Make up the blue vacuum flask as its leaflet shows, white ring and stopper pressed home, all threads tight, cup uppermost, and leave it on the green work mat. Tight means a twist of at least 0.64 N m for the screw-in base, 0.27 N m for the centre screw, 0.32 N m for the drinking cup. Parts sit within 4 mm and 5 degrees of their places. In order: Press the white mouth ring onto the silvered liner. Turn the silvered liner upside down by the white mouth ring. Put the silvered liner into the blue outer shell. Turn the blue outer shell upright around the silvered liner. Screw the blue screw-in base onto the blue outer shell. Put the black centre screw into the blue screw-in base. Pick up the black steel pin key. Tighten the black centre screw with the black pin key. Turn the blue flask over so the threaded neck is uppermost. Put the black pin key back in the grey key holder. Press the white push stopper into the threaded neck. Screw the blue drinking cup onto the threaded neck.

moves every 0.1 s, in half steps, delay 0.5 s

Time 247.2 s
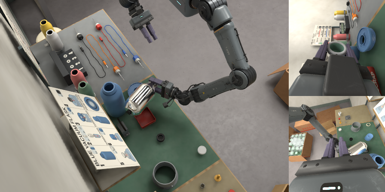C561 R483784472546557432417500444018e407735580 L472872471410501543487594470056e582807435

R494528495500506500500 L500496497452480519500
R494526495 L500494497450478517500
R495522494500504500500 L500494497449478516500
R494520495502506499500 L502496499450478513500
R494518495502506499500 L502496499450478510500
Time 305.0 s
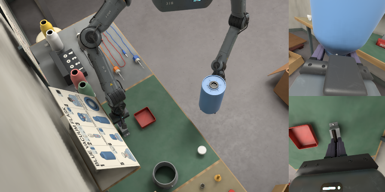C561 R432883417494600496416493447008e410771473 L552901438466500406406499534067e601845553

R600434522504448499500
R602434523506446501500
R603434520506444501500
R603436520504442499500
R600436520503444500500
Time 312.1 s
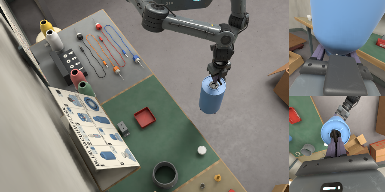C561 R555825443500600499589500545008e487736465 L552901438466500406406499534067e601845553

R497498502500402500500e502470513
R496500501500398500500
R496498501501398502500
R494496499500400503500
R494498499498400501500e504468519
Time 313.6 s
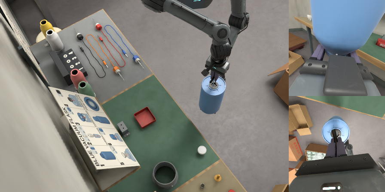C561 R553821443500600499405500531008e489719475 L552901438466500406406499534067e601845553

R502498496500400500500e503502500
R505498496500400500500e500506497
R505498496500398500500e503504498
R504498499500398500500e506500501
R504498499500400500500e507500502
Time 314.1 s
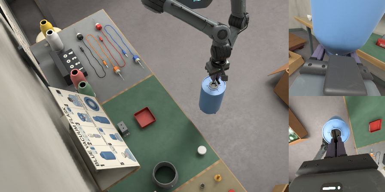C561 R553821442500600500416499446008e490719475 L552901438466500406406499534067e601845553

R504500499498404501500e504502502
R504498499500412500500e503502500
R503498500501442502500e502504499
R500500500500476500500
R500500500500492500500
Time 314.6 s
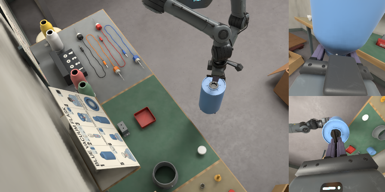C561 R554820442500600500507500400008e491720475 L552901438466500406406499534067e601845553

hold
hold
hold
R499502498504500495500
R496506498508500487500
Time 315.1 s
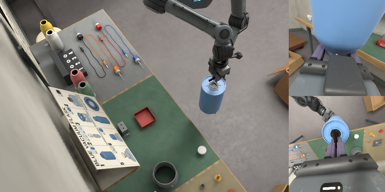C561 R555820442500600499550499414008e491720475 L552901438466500406406499534067e601845553

R495506496510500483500
R496506495509500486500
R498508497507500492500
R498508497
R495506496
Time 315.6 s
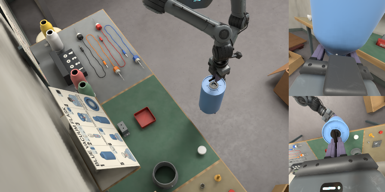C561 R555821442503600501551500414008e487721472 L552901438466500406406499534067e601845553

R491502494
R495502496
R502506499498500501500
R508508504491498512500
R513506508485506524500
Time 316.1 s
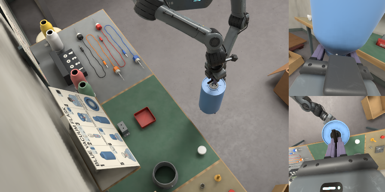C561 R553823441511599507551500414008e482724469 L552901438466500406406499534067e601845553

R510502507492546519500
R501500502498586507500
R493500498498602501500
R493500498498604501500
R496500501500604500500
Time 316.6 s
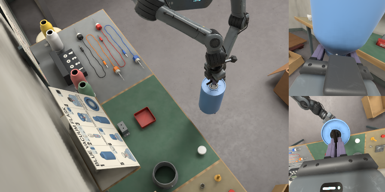C561 R553824441505600503551500414008e489723472 L552901438466500406406499534067e601845553

R497500502500604500500
R497500502500604500500
R497500502500606500500e490518490
R498500504500606500500e495504496
R499500506500604500500e497498500
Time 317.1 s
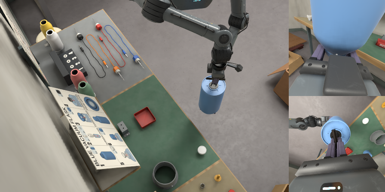C561 R553825441499600499469499405008e488730468 L552901438466500406406499534067e601845553

R501500504500604500500e498498501
R501500504500606500500e499504498 L499498498503500500500
R504500505500606500500e500500500
R504500505500604500500e500500500
R504500505500606500500e503502500 L500498497
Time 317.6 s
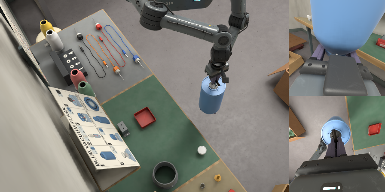C561 R553825442499600500401499485008e486734466 L552901438466500406406499534067e601845553

R504500502500606500500e504500502
R506500501500606500500e501500502
R506500501499606498500e503500500
R506502501499604498500e504498502
R504500499502604499500e503504500
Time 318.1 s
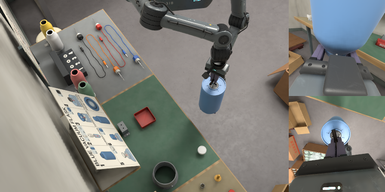C561 R553825444499600499428500569008e486734466 L552901438465500406406499535067e601845553

R503500498502606499500e503502500
R503500498499602498500
R503500498499578498500
R502500496500552500500e500510497
R500500497500528500500
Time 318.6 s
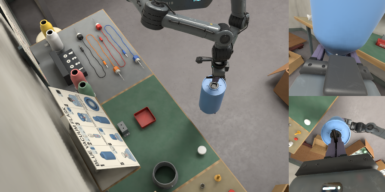C561 R554825444499600500531500595008e487734466 L552901438466500406406499534067e601845553

R502500499498510501500
hold
hold
R500500497499514498500
R500500497499522498500e497498500
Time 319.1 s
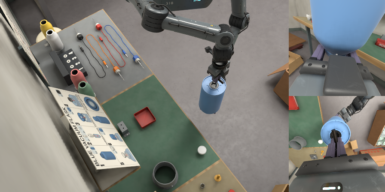C561 R555825443500600500581500559008e487737465 L552901438464500407407499536067e602845553

R502500499499516498500
R500500500 L502498499
hold
hold
R502496499498486501500
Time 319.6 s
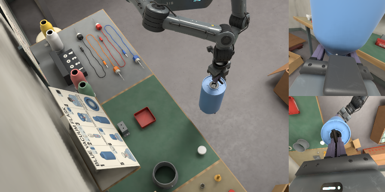C561 R555825443499600500584500554008e488737466 L552901438464500407407499536067e602845553

R500486500498472501500
R500462500500478500500
R493438500500490500500e493448518
R458434497501484502500e466430518
R420446493502470503500e432438509
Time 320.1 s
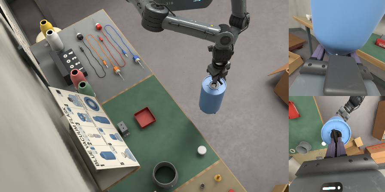C561 R555825443499600500583501555008e487736466 L552901438465500406406499535067e602845553

R397484493504460502500e411466495
R391524495504456502500e408490487
R402560496501456502500 L500498500497500500500
R416584496500458500500
R426596496498462501500
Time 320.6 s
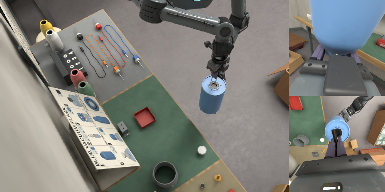C561 R549812443499600500572501569008e479722469 L552901438466501406406499534067e601845553

R432600496496464501500
R436604495496464501500
R438604494497462502500
R434600492498454504500
R426594488498448504500e459558489
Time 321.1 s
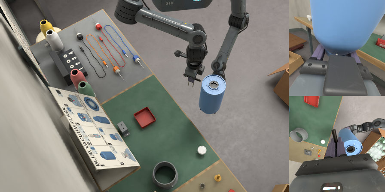C561 R520828442497600500536501593008e458727464 L552901438466500406406499534067e601845553

R416584481499438506500e434574492
R405574477502428506500e420580500
R398560472502416506500e432546509
R393546468504408505500
R389530463506402505500
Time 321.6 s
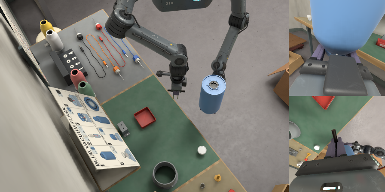C561 R501857440496600496494504600008e448741460 L552901438466500406406499534067e601845553

R387520460506398505500e462480516
R390512460505400504500
R395508461505402504500e465490517
R395510461506404505500e454512519
R395514461506404505500e450530520
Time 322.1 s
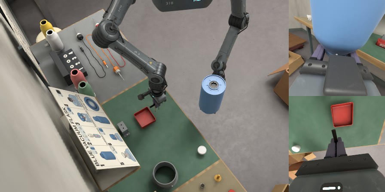C561 R472873432494600496423498564008e431751462 L552901438466500406406499534067e601845553

R412522466505420504500e464532515
R435528474504442502500e479534508
R464522485501466502500e486528505
R485510494500484500500e485518506
R498502497e489512506
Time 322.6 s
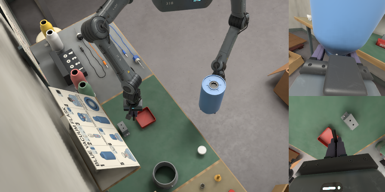C561 R445876422494600496402493484008e419752467 L552901438466500406406499534067e601845553

Re491508504
R500500500
hold
hold
R499502496500498500500
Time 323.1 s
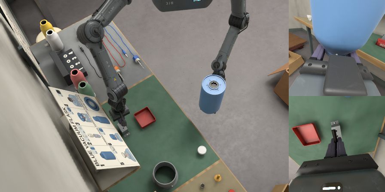C561 R432881417494600496415493447008e415759469 L552901438466500406406499534067e601844553

R499508496e500512500
R500512497e498518501
R499512498501500502500e500520500
R499510498e500516500
R500508500e497514502
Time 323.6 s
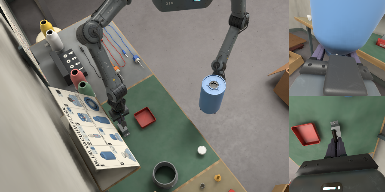C561 R432881417494600496415493447008e415760469 L552901438466500406406499534067e601845553

hold
R500500497
hold
R500500500
R500502500
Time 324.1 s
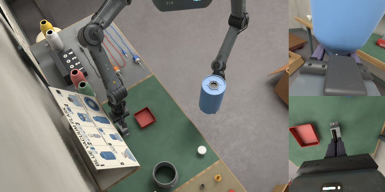C561 R432884417494600497416493446008e414764470 L552901438466500406406499534067e601845553

R500518500e500518503
R500532500e501534502
R502538499e501542504
R502534499e501540504
R500526500e501528504
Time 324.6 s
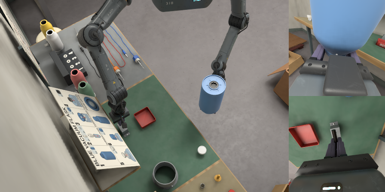C561 R432884417494600497416493446008e415765470 L552901438466500406406499534067e601845553

R502516499e501516504
Re500510503
R502502499
hold
hold
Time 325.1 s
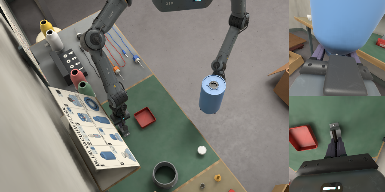C561 R432893417493600497416493447008e415775470 L552901438466500406406499534067e601845553

R500500500500500500525
hold
hold
hold
hold
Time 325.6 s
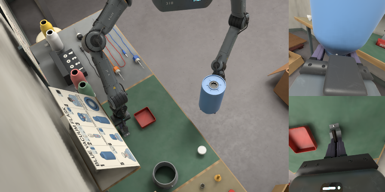C561 R432895417494600497416493447008e415776471 L552901438466500406406499534067e601845553

hold
R502496499
R502482499
R503466500
R509456506
R518452511 L498494497498500497500
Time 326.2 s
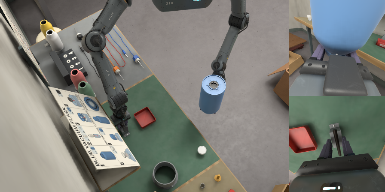C561 R432895417494600497416493446033e415776471 L552901438466500406406499534067e601845553

R521462514500502500500 L482474486490504477500
R520474513499504498500 L464452472480508457500
R513484508497506500500 L456440465473510451500
R506490501498506501500 L455438467473510451500
R504494502500506500500 L453434468473508451500
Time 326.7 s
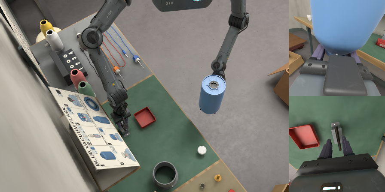C561 R434885418494600497416493447033e412770472 L552901438466500406406500534067e601845553

R504494502500506500500 L456430468471508452500
R502492503498506501500 L456426468471510455500
R504490502498506501500 L456422468472510456500
R507490502500506500500 L455414471472510456500
R508488504499506498500 L454410472472512456500
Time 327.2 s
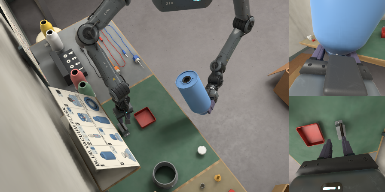C561 R438881420494600496413492451033e409768473 L540886430457497410423553535067e607843543

R508488504499506498500 L457410473472512456500
R508488504500504500500 L461412475472510456500
R508488504500504500500 L464424479470510457500
R507490502500504500500 L470438480469510459500
R505492504500504500500 L474448482467508460500e514472449
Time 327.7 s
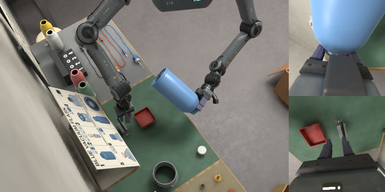C561 R439878421493600495410492456033e408767474 L527864421445495416463591519067e615838529

R505490504500504500500 L480456483465506461500
R505490504500504500500 L481464484465506461500
R506492501 L480470487465506461500
R506492501500502500500 L484476489464506459500
R506492501500504500500 L487480490463506461500
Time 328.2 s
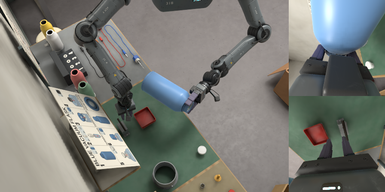C561 R441875422493600495409492460033e408766474 L518845416436497423510599488067e621830514

R506492501 L489484488464506462500
R504492502500502500500 L489488488462506463500
R503492500500502500500 L490490490461506462500
R503492500500504500500 L490494490460506460500
R506492501 L492498489459506463500
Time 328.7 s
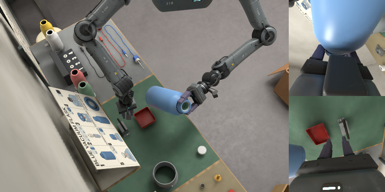C561 R443873423493600495407492463033e408765474 L513837412431498428548574452067e623823504

R506494501500502500500 L490504490461506465500
R503494500 L491518492469504473500
R501496502500502500500 L494526495478502481500
Re502492499 L496518498489502488500
L499506498
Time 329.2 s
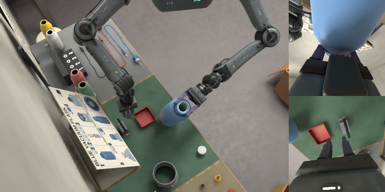C561 R444871423493600495406492466033e407764475 L510836409426499433565525428067e623817497

hold
hold
hold
hold
hold
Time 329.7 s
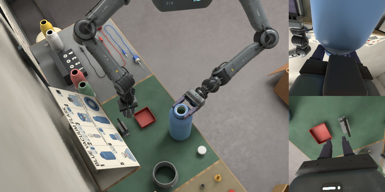C561 R444870424493600495406492467033e408762474 L509841408424500435565501424067e620816494

hold
L500506500
L500514500499500498500
L498518501
L499516498
L499512498
L499508498
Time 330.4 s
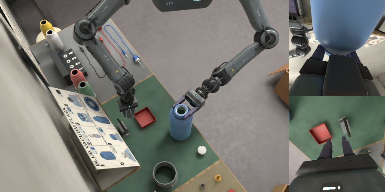C561 R444870424493600495406492467033e408762474 L509841408424500435565501424067e620816494

hold
hold
hold
L500498500
R500498500
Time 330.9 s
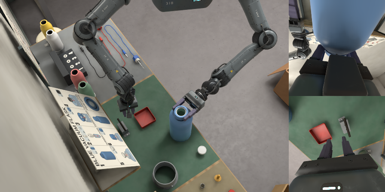C561 R444870424493600495406491467033e408762474 L509845408424500435565500424067e619817495

hold
hold
hold
hold
hold
hold
L500500500500500500527
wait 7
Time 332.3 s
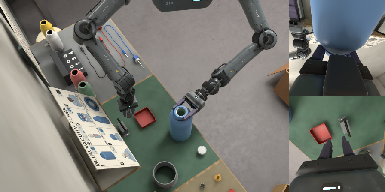C561 R444870424493600495406492467033e408762474 L509845408424500435565500424067e619818495

L504500502
L514500512
L527502525
L539498535
L547492539
L553492543
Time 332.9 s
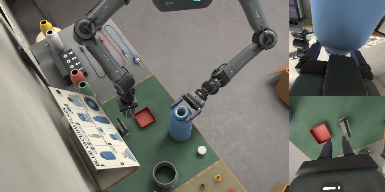C561 R444870424493600495406491467033e408762474 L509845408424500435565500424094e619817495

L560502540503498498500
L577532519512492489500
L590562490519486478473
L581582458523482475500
L561590434526478475500
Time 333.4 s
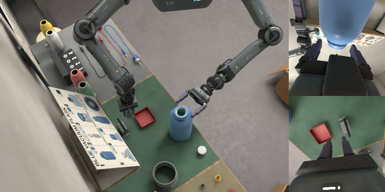C561 R444870424493600495406492467033e408762474 L519844416424500434566500424094e631815502

L536588415524478479500
L516582405522478483500
L502580400521478484500
L492578406519480486500
L483584418519486488500
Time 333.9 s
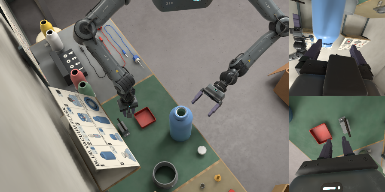C561 R444870424493600495406492467033e408762474 L541861412437526427576500435084e638810506

L478586434517492490500
L479568456510496493500
L485544474505498496500
L494524489
L498508497
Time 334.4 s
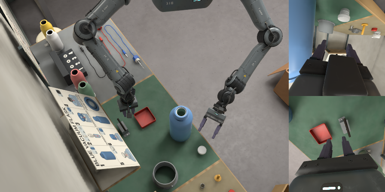C561 R444870424493600495406491467033e408762474 L541884386455547424586500449067e616816491

hold
hold
hold
hold
L500508500
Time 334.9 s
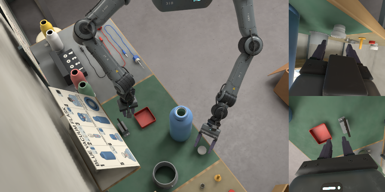C561 R444870424493600495406491467033e408762474 L538895379458553426587500451067e600818486

L498514501
L497516502
L500516500
L502514499
L500508500
hold
